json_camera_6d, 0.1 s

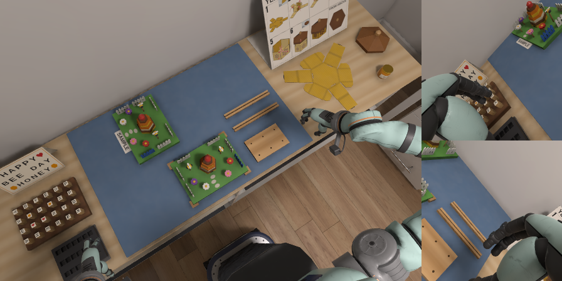R 312 -43 907, -1 33 95, -61 -75 25, 39, tips 13 13 105, 20 65 106, 5 65 105. L -290 315 786, 0 32 95, 53 80 -28, 81, tips 13 10 103, 18 -89 104, 3 -89 105. Base. Camera 1098, 0 -32 -95
{"right": {"position": [0.312, -0.043, 0.907], "rotation": [-0.795, 0.571, -0.203, -0.606, -0.753, 0.255], "gripper": 0.039, "thumb": [0.013, 0.013, 0.105], "index": [0.020, 0.065, 0.106], "middle": [0.005, 0.065, 0.105]}, "left": {"position": [-0.290, 0.315, 0.786], "rotation": [0.850, -0.499, 0.169, 0.527, 0.804, -0.276], "gripper": 0.081, "thumb": [0.013, 0.010, 0.103], "index": [0.018, -0.089, 0.104], "middle": [0.003, -0.089, 0.105]}, "base": [0.000, 0.000, 0.000]}

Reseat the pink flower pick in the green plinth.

{"right": {"position": [0.342, -0.061, 0.895], "rotation": [-0.850, 0.499, -0.171, -0.527, -0.803, 0.278], "gripper": 0.039, "thumb": [0.013, 0.013, 0.105], "index": [0.020, 0.065, 0.106], "middle": [0.005, 0.065, 0.105]}, "left": {"position": [-0.290, 0.315, 0.786], "rotation": [0.850, -0.499, 0.168, 0.527, 0.804, -0.276], "gripper": 0.081, "thumb": [0.013, 0.010, 0.103], "index": [0.018, -0.089, 0.104], "middle": [0.003, -0.089, 0.105]}, "base": [0.000, 0.000, 0.000]}
